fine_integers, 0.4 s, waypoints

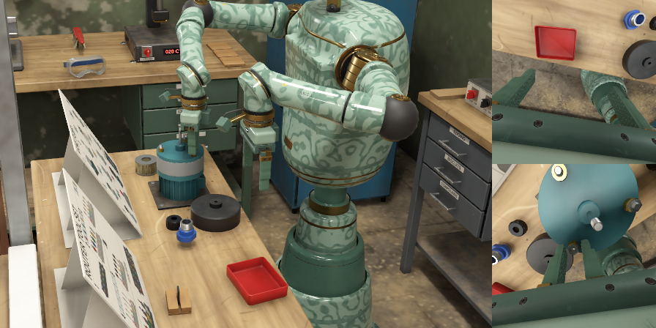R 431 21 163, 0 0 -100, -43 -90 1, 23. L 372 382 263, 0 0 -100, 0 -100 0, 110. Base. Camera 822 1706 979, -27 -85 -45, -96 29 4
43060,2095,16335,30594,-6914,-21,2306,37206,38237,26303,-31383,11,67,11000,0,0,0

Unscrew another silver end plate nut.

43041,2135,16379,30664,-6635,-19,0,37200,38237,26309,-31379,10,61,11000,1,-16,0
